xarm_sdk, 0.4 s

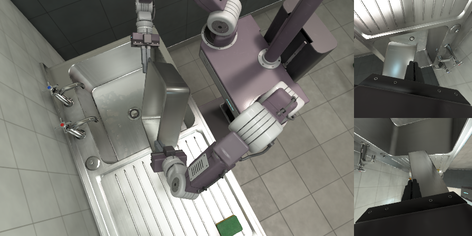R 391 -199 218, 38 85 -36, -90 26 -34, 2. L 475 111 233, 8 -67 -73, 90 -27 34, 2. Camera 473 276 1090, -12 -26 -96, -90 43 0
right.set_servo_cartesian([391.3, -199.4, 217.9, -136.8, 60.5, -67.0])
right.set_gripper_position(15)
left.set_servo_cartesian([475.4, 110.6, 233.5, 155.3, 36.0, 58.5])
left.set_gripper_position(15)

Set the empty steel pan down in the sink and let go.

right.set_servo_cartesian([401.8, -177.6, 217.0, -117.7, 48.3, -49.6])
right.set_gripper_position(2)
left.set_servo_cartesian([474.4, 134.8, 231.1, 136.7, 31.2, 50.0])
left.set_gripper_position(1)
